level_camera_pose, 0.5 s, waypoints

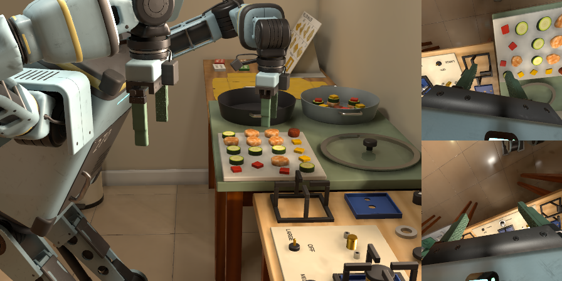R -100 318 883, 0 100 0, 19 0 98, 110. L 145 444 1292, 0 100 0, 33 0 94, 62. Base. Camera 629, 0 36 93, 100 0 0
R475580471500600500519500598110 L536611573500600500533500594062 B500500500

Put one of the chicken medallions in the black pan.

L548641598500600500548500588062
